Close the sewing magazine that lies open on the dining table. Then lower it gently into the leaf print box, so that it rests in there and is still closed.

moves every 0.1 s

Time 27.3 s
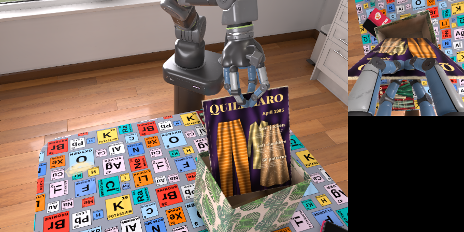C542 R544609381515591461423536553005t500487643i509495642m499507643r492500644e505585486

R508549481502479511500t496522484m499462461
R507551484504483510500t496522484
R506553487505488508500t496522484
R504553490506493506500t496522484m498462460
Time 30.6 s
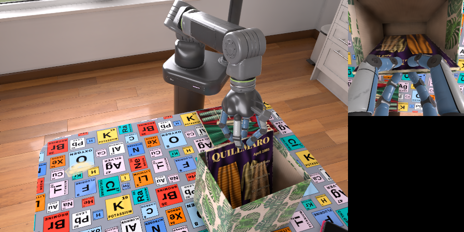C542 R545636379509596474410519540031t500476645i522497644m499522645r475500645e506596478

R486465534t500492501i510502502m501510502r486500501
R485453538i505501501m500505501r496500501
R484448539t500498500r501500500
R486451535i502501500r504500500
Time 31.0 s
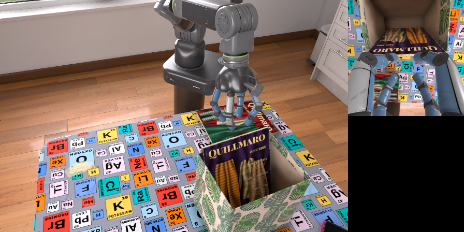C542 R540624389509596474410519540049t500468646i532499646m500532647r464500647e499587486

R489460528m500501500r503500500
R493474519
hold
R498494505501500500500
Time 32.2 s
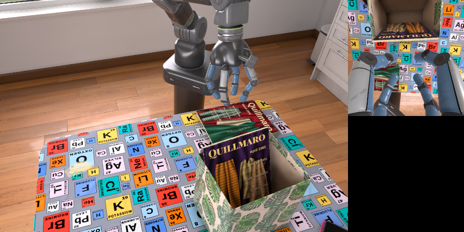C542 R537614397509596475410519540050t500467647i533500646m500533647r467500647e496581492

hold
hold
hold
hold
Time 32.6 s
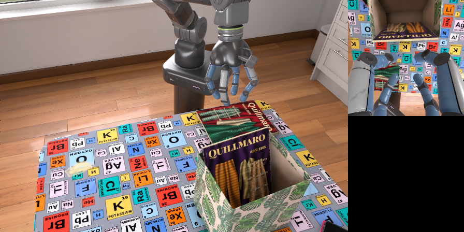C542 R537614397509596475410519540050t500467647i533500646m500533647r467500647e496581492

done
